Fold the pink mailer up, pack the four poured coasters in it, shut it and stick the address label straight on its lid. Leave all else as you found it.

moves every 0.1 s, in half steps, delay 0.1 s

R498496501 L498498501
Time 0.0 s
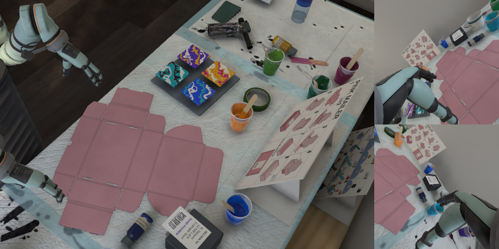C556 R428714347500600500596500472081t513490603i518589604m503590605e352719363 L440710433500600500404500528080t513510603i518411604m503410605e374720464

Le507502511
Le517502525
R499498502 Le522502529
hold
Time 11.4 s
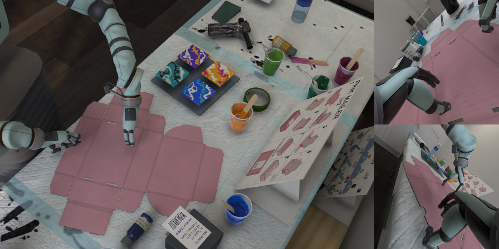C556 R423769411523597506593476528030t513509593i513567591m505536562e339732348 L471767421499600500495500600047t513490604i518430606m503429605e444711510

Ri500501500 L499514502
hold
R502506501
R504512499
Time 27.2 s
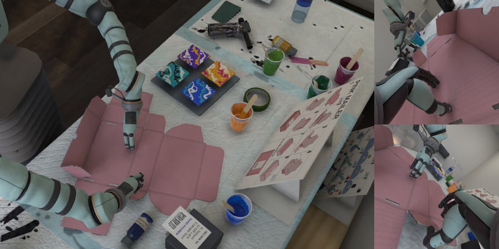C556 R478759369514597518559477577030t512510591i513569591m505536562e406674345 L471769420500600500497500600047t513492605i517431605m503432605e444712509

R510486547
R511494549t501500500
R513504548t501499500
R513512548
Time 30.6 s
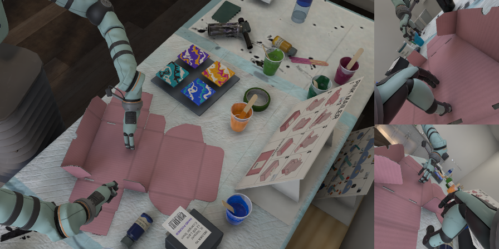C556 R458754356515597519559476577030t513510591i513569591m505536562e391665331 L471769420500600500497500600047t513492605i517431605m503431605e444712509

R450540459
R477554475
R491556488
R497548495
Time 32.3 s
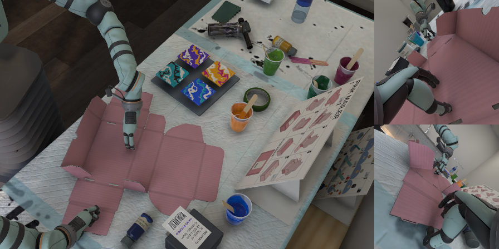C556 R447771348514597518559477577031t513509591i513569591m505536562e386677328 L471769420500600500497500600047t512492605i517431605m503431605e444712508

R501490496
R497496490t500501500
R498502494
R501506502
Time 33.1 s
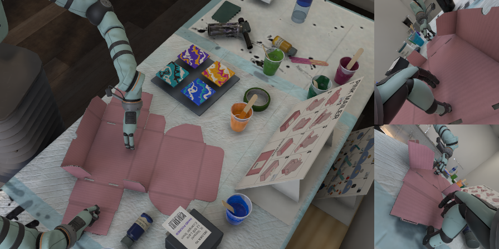C556 R447771348514597519559477577030t513510591i513569591m505536562e386677328 L471769420500600500497500600048t512492605i517431605m503431605e444712508

R499498504
R500492506
R502484506
R502478506
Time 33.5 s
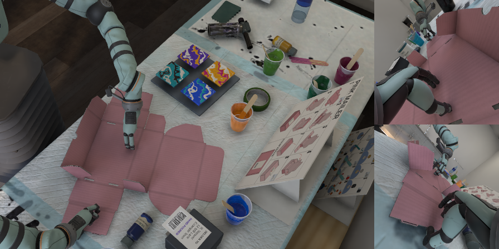C556 R447771348514597519559476577030t512510591i513569591m505536562e386677328 L471769420500600500497500600048t513492605i517431605m503432605e444712508

R503474510
R503470512t501501499
R505466517
R506466523
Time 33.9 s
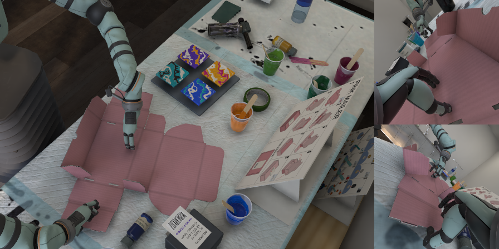C556 R447765349515597519559476577031t512509591i513569591m505536562e385672327 L471769420500600500497500600048t513492605i517431605m503432605e444712509

R508464531
R511464541t502502499
R513460550
R516456560
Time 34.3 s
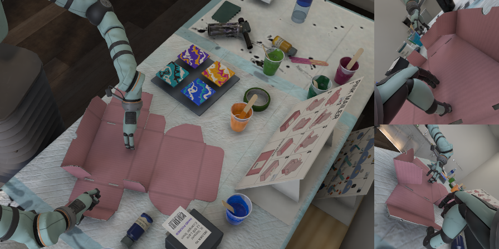C556 R449757355514597518559477577030t512510591i513569591m505536562e384666327 L471769420500600500497500600048t512492605i517431605m503432605e444712509

R517456564
R515458564
R515464566
R516472568
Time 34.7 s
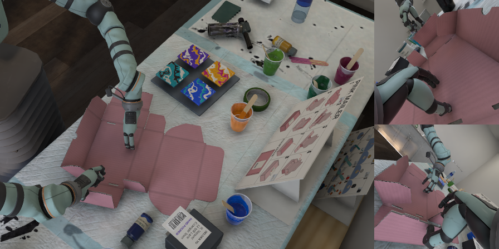C556 R452748369514597519559477577029t513511590i513569591m505536562e386659328 L471769420500600500497500600048t513492605i517431605m503431605e444712509

R516482568
R516490568t500499500
R515496564
R513502557
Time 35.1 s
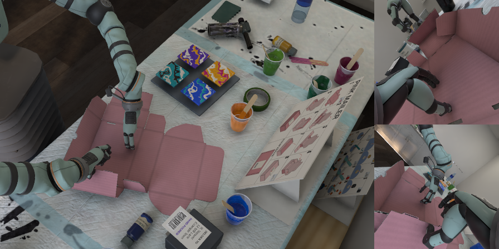C556 R455745384514597519559477577029t513511590i513569591m505536562e390657332 L471769420500600500497500600048t513492605i517431605m503431605e444712508

R512506546
R510506537
R505504519t500499500
R502500508
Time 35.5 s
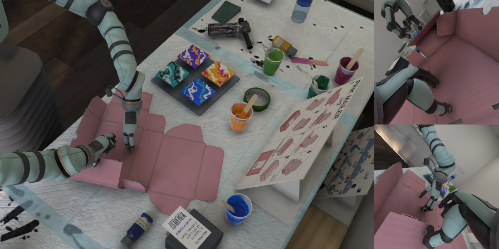C556 R457746393514597519559477577030t513510591i513569591m505536562e395660335 L471769420500600500497500600048t513492605i517431605m503431605e444712508

hold
R499498496
R491494467
R486490438
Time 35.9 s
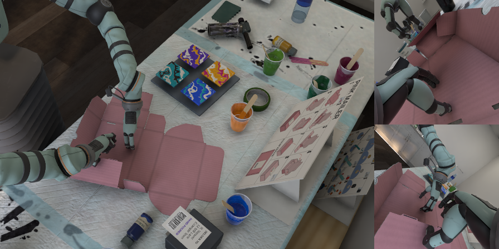C556 R457746392514597519559476577030t513510591i513569591m505536562e395660335 L471769420500600500497500600048t513492605i517431605m503431605e444712508

R483490426
R483490426
R485482436
R489472449
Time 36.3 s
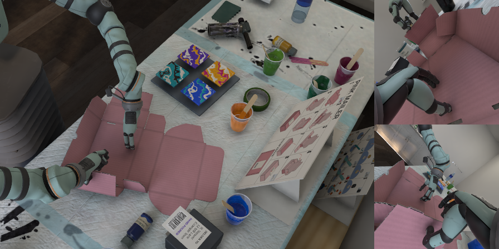C556 R453744376515597519559476577030t513510591i513569591m505536562e388656330 L471769420500600500497500600048t513492605i517431605m503431605e444712509

R493452465
R497440480
R498458492
R500484500
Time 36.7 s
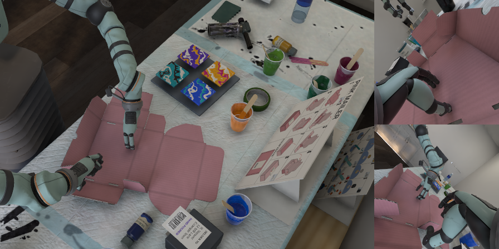C556 R452734369515597519559476577030t513510591i513569591m505536562e382648329 L471769420500600500497500600048t513492605i517431605m503431605e444712509

hold
hold
hold
R500462500e485486498 L496470507
R501432504498498501500e475466500 L489426513496496499500
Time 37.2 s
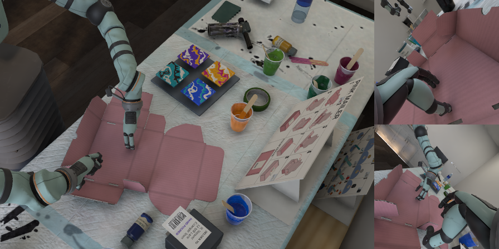C556 R452733368514597519559476577030t513510591i513569591m505536562e382647329 L471769420500600500497500600048t513492605i517431605m503431605e444712508

R503454534495494503500e505470513 L468410527489488499500t500501499i500499500m500499500
R503494567491490506500 L442422546484480496500
R506520579489490507500 L427440560481474497500
R508534580487490507500 L421452564479470497500
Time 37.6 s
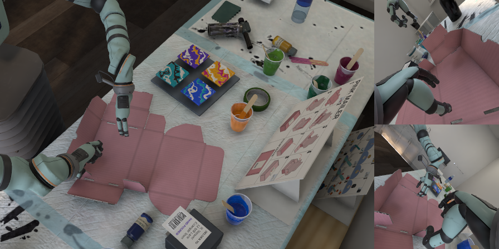C556 R453726375511598516556481580030t513510591i513569591m505536562e383641332 L465754425503600494489506599049t513492605i517430605m503430605e445708522

R508540579487490507500 L419458562481470497500e440540586
R506536571489490507500 L419458560480470495500
R501520543 L417458561478470495500
R500504515 L422458557481470497500
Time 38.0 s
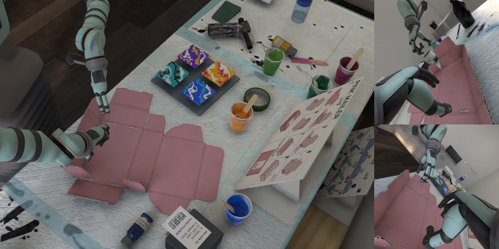C556 R454734391504600508551491586030t513510591i513569591m505536562e397641342 L448744438509598480468522592050t512492604i517430605m503429605e432716541

L451472535489480497500
R498498499 L482488511
hold
hold
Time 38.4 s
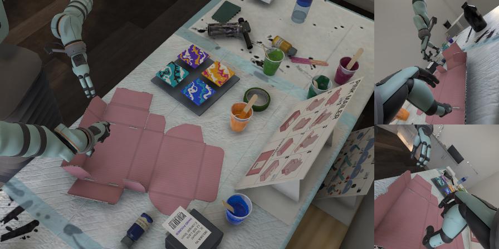C556 R454735393504600507551492586030t513510591i513569591m505536562e399641343 L437738445515595473456531584050t512492604i517430605m503429605e420721549

hold
hold
R494496502
R494496500 L496498501
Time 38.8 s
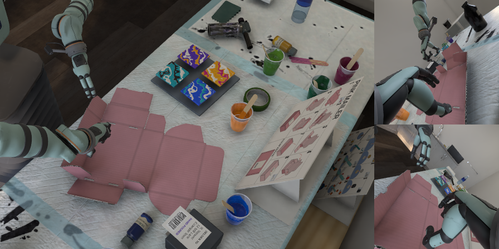C556 R454735393504600507551492586030t513510591i513569591m505536562e399641343 L437738445515595473456531584050t512492604i517430605m503429605e420721549

hold
hold
hold
Rt500500501i500502501m500500501
Rt501493507i500511504m499503510
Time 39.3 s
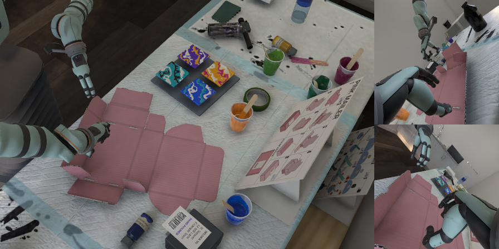C556 R454735393504600507551492586030t513510591i513569591m505536562e398641343 L437738445515595473456531584050t512492604i517430605m503429605e420721549

Rt501481510i502526504m498523530
Rt500469504i504534499m498555532
Rt499466492i505530495m499568519
Ri504518494m500552502
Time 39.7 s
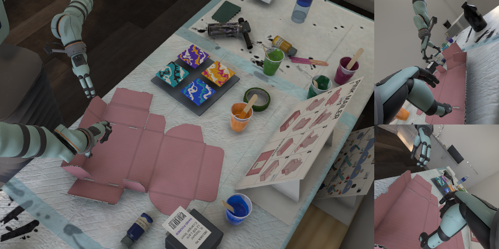C556 R454735393504600507551492586067t514493600i514592596m504554591e398641343 L437738445515595473456531584050t512492604i517430605m503429605e420721549

hold
Rt500492493m500511494
Rm500506497
Rt500499499 Li500499501m500501500
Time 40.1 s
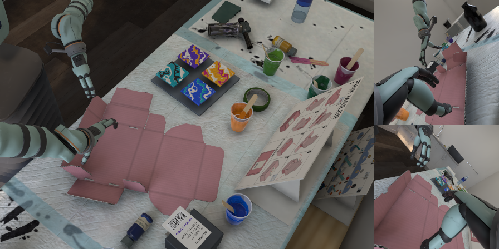C556 R454735393504600507551492586081t513470590i518610590m503606593e398641343 L437738445515595473456531584050t512492604i517430605m503429605e420721549

Lt500504501i499494501m500510496
Lt500511501i497488501m501525484
Lt500516500i496485499m501531468
Lt500514498i496488497m502524465
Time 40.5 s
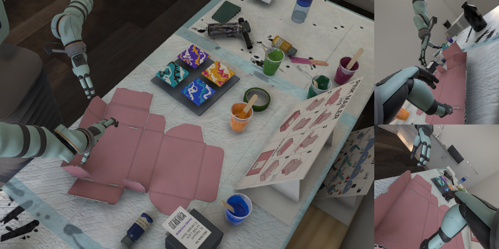C556 R454735393504600507551492586081t513469589i518610590m503610591e398641343 L437738445515595473456531584052t512496605i516423606m504440601e420721549

hold
Li499497499m501503489
Lm500501495
Lm500500496
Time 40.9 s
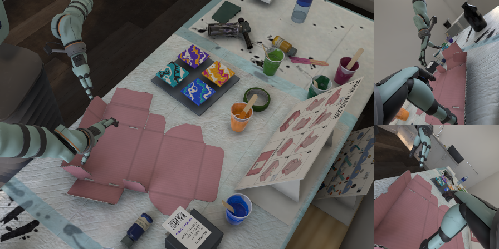C556 R454735393504600507551492586081t513469589i518610590m503610591e398641343 L437738445515595473456531584058t512510603i513414605m505464567e420721549

hold
hold
R506536507496498501500t500503503i500496503m500497503 L498540499t500493501i500503501
R512576513495496503500i500498502m500499501 L498576499t501489498i500508500
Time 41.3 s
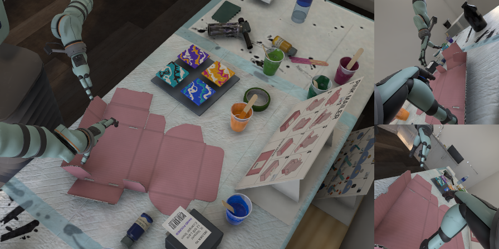C556 R454735393504600507551492586081t513469589i518610590m503610591e398641343 L437738445515595473456531584060t512510603i513411604m505464563e420721549

R516590514495496503500t500510507i499493505m500496502 L498556501t501485492i500511496
R516592514494496502500t500503503i500497502m500497503 Lt500486487i500512491
R514590515494496502500t500506504i500494503m500496502 Lt500490489i500512487
R512586513494496502500t500497498i500501500m500500501 Lt500495500i500507499m500500499
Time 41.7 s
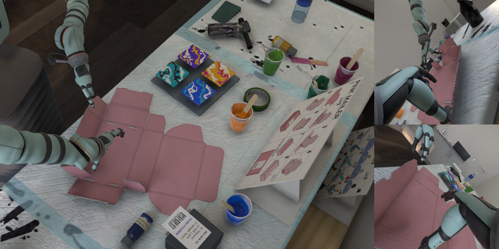C556 R457754396501600503548497588081t513475594i517605594m503607593e408655347 L437750445515595473456531584038t513495597i513424601m505464563e414725550

R507570511494498502500t500501501i500497502m500499501 Lt500500499i500499499
R503550505t500510505i500492504m500495502 Lt500499498i500501498
R501534502t500499500i500499501m500499501 Lt501492496i501509495m500500499
R498524501i500504498m500501500 L498498501t501483496i502519493m500500497
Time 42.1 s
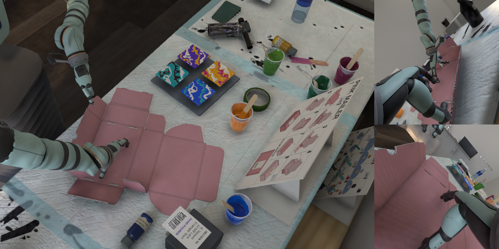C556 R459770398499600500546500589081t513477596i518601596m503605595e413669353 L437750445515595473456531584031t513490593i513429596m505464562e414725550

R498514499t500493496i500507496 Lt500501499i500499498m500500501
Rt500495497i500505497
Rt500496497i500503498m500502500 Lm500500502
Ri500501500m500501501
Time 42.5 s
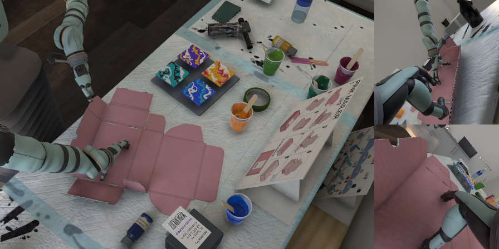C556 R460772398501600501546499589081t513474594i518605594m504605594e412672352 L437750445515595473456531584022t513485591i513436592m505464562e414725550

Ri500499500
Ri500498501m499501500
Rt500504503i500496502m499499501 L500496500
Rt500509505i500494503m500497501 L502498499
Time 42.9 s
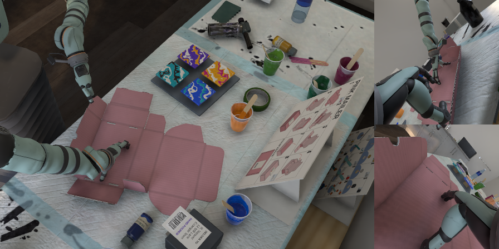C556 R460772398501600501546499589081t513472592i518605594m504607593e412672352 L437750445515595473456531584029t513490591i513431592m505464562e414725550

Rt500514508i500490505m500495503
Rt500514508
L499496498
hold
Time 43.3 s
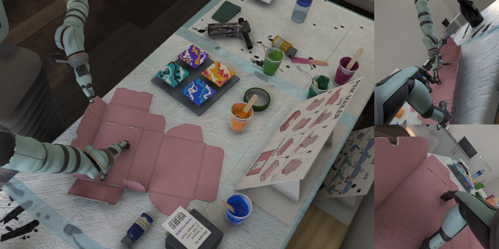C556 R460772398501600500546499589081t513475594i518603595m504606593e412672353 L437750445515595473456531584029t513490591i513431592m505464562e415725550

R496510499t500510506i500493503 L500510500
R496514499t500509505i500494503 L500532500498500501500
Rt500508504i500496502m500497502 L502544499
Rt500507504i500497502 L502544499
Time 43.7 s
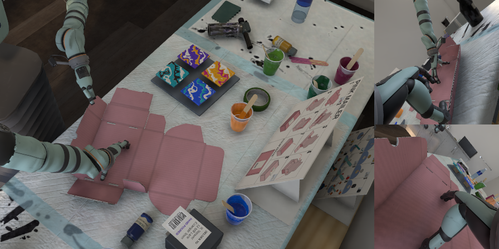C556 R460772398501600500546499589081t513475595i518602595m504606594e413672353 L437753445514595472456531584029t513490591i513431592m505464562e413726550

Rt500505503 L511524501500502500500
Rt500504502i500498501m500498501 L527494501500504500500
Rt500504502i500498501 L542480495500512500500
R498514499t500503502i500499501 L551480481500522500500
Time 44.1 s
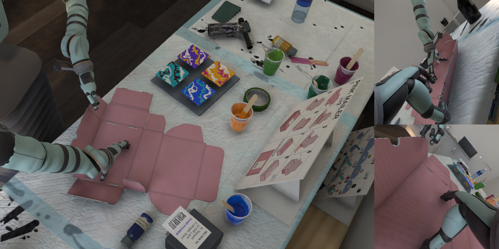C556 R460772398501600500547499589081t512474594i518603595m504607593e412672353 L440758445514595472457532584029t513490591i513431592m505464562e414725550

Rt500504503i500498501m500498502 L551484466500528500500
Rt500507504i500496502m500497502 L542488456500530500500
L528490447500530500500
Rt500507504 L512490443500530500500t499499499
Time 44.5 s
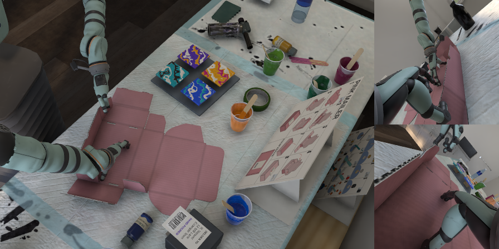C556 R460772398501600500546499589081t513474594i518603595m504607593e412672353 L450756439509595470474532591030t513491591i513431592m505464562e431713546

L490492445500530500500
Rt500508505i500496503m499497503 L469496450501528502500
L454500458501526502500
L447506470500524500500
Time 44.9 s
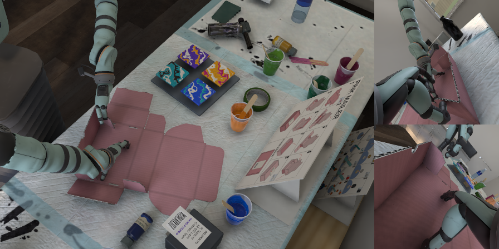C556 R460772398501600500546499589081t513474594i518603595m504607593e412672353 L449755427502595468495532595030t512490591i513431592m505464562e443705534

L448510483500520500500
Rt500505503i500497501m499497502 L452514490500516500500
Rt500503502i500499500m499498501 L461514494500512500500
Rt500502501 L474512496t501500500
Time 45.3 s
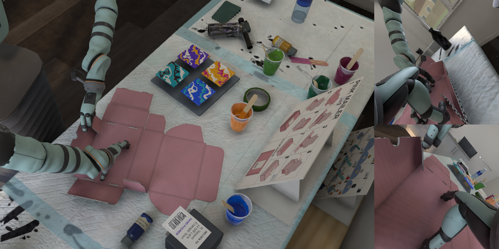C556 R460772398501600500546499589081t513474594i518603595m504607594e412672352 L438757423497595469510532594029t512489591i513431592m505464562e445705529

L485508498
Rt500504502 L494504500
Rt500506504i500497502m499497503
Rt500507504i500496502 Lt501501500
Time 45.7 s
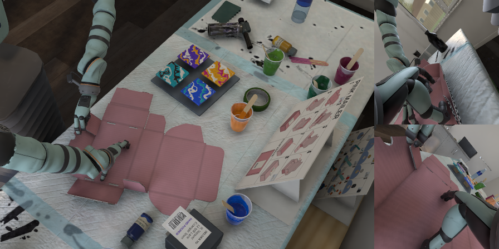C556 R460772398501600500546499589081t513474593i518604595m504607593e412672353 L434759422496595469512532594029t513489591i513431592m505464562e444707528

Rt500509505i500495503m500496503
hold
L513490503500496500500
Rt500507504i500496502 L535476509500488500500
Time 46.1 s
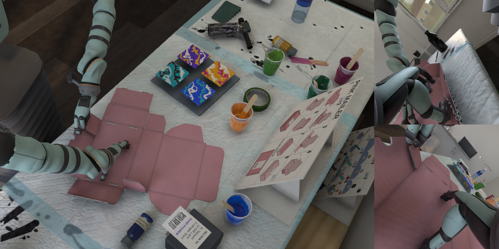C556 R460772398501600500546499589081t513475594i518603595m504607593e412672353 L434759422496595469512531594029t513490591i513431592m505464562e444707528

Rt500506504 L549470520500480500500
Ri500497501m499497502 L553476536500472500500
Rt500505503 L544486549500466500500
L528496561500464500500
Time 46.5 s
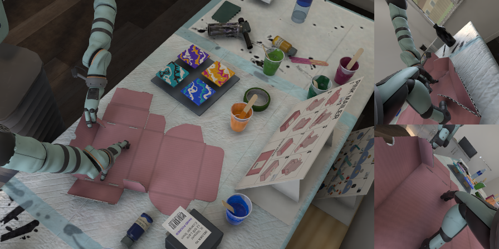C556 R460772398501600500546499589081t513474594i518603595m504607593e412672353 L443754427501595469498531595030t513490591i513431592m505464562e442706534

L512484553500466500500
Rt500507504i500497502 L496454526500472500500
Ri500496502 L481452499502472501500
Rm500497502 L470478479504468501500
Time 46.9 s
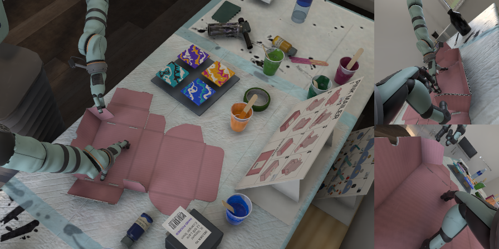C556 R460772398501600500546499589081t513474594i518603595m504607593e412672352 L447749437508595470475531592030t513490591i513431592m505464562e433712545

L476494477502472501500
hold
L497498497
Rt500508505
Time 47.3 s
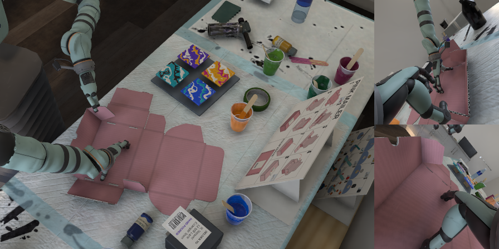C556 R460772398501600500546499589081t513474594i518603595m504607593e413672353 L443746434512596473458529586030t513490591i513431592m505464562e428721540

Ri500496503m499496503
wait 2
L499500498
Rt500506503i500497501m500497502
Rt500504503i500498501m500498502
Rt500503501i500499500
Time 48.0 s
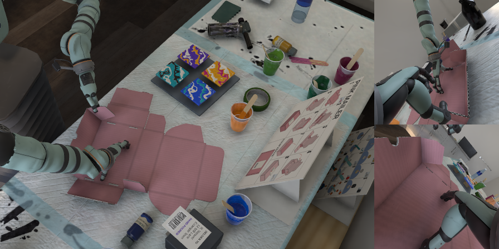C556 R460772398501600500546499589081t513474594i518603595m504607593e412672353 L442747434512596473459529586030t513490591i513431592m505464562e428721539

Rt500503502
L497500497502498499500
Rt500506504i500497502m499497502 L486502485502484501500
Rt500509505i500495503m499496502 L473504474502470501500
R496514499 L465504470504466501500
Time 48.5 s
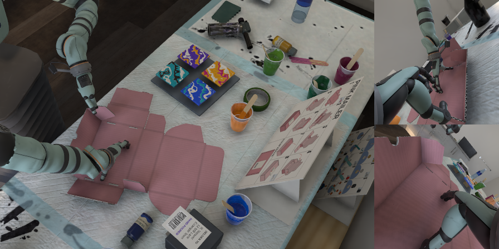C556 R460772398501600501546499589081t513474594i518603595m504606593e412672352 L440747432513596475452528583030t513490591i513431592m505464562e426724536

Rt500508504i500496502m499497502 L467506467504464501500
Rt500506504i500497502 L471518468504466501500
L478532473504470501500e451536445
Rt500507504i500496502 L495546481502482501500e477516475
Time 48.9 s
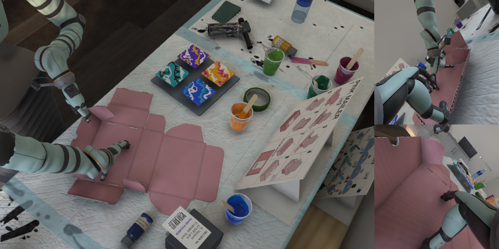C556 R460772398501600500546499589081t513474594i518603595m504607593e412672353 L434751425517597482432525569030t513490591i513431592m505464562e414738521

L510552489e498502501
Rt500506504i500497502 L525532493e514494505
Rt500505503 L535508493e523488500
L537494492e526486495
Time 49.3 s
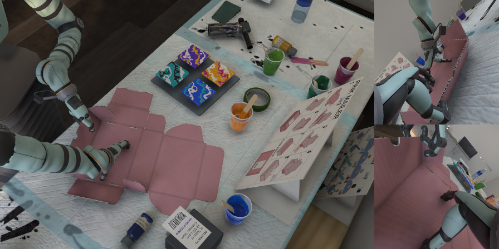C556 R460772398501600500546499589081t513474594i517603595m504607593e413672353 L437759423518597484428524565030t514490591i513431592m505464562e412739518

Ri500497501m500497502 L537488492t499500500
Rt500504503i500498501 L535488493
Rt500504502m500498502 L530488494
L516490498
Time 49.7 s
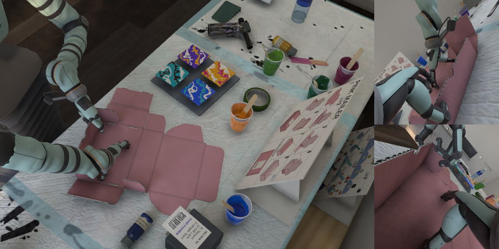C556 R460772398501600500546499589081t513474594i518603595m504607593e412672353 L445758421517597484428524565030t513490591i513431592m505464562e418736517

Rt500505503 L498484501t499499500
Rt500507504i500496502m499497502 L489452507500502500500
Rt500509506i500495503m499496503 L495426512500506500500e518490499
Rt500509505 L535450522500518500500
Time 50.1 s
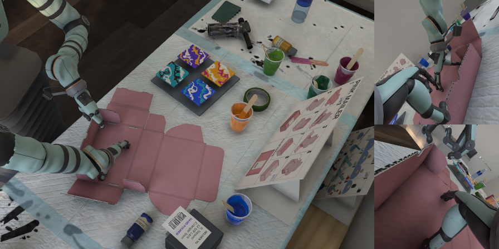C556 R460772398501600500546499589081t513475594i518603595m504607593e412672353 L445750422517597483429524566030t513490591i513431592m505464562e419736516

Rt500508505 L576492530500528500500
Rt500507504i500496502 L598512535500532500500
Rt500506503i500497501m500497502 L600514536500534500500
Rt500505503i500498501 L600516534500534500500
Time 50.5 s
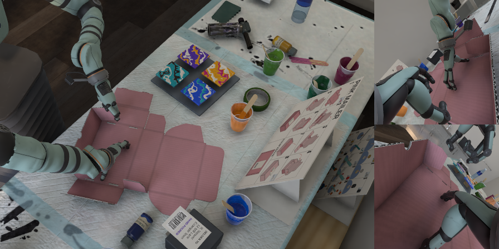C556 R460772398501600500546499589081t513475594i518603595m504607594e412672353 L460748428514597481444524580029t512490591i513431592m505464562e430725526

Rt500504503 L600516534498534501500
Rt500505503 L600516536499534502500
Rt500506504i500497502 L600516536498532501500
Rt500506503 L591524532498526499500e524472479
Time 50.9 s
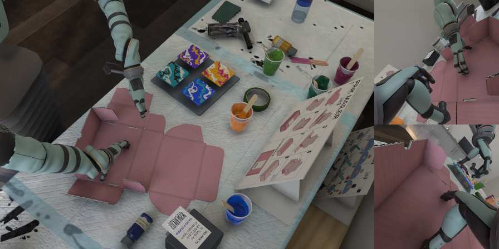C556 R460772398501600500546499589081t513474594i518603595m504607593e412672352 L481753436507597478467524591029t512490591i513431592m505464562e442707534

Rt500505503i500498501 L573536527499520498500
Rt500504503 L540550521500512500500
L514558513
Rt500505503 L502556508
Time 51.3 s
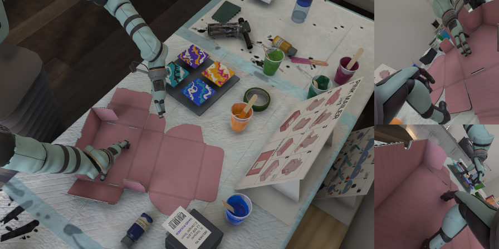C556 R460772398501600501546499589081t513474594i518603595m504607593e412672352 L494762442505597476479525595029t512490591i513431592m505464562e444707528

L499548504
Rt500505503 L498534499
L497520497
L498510499
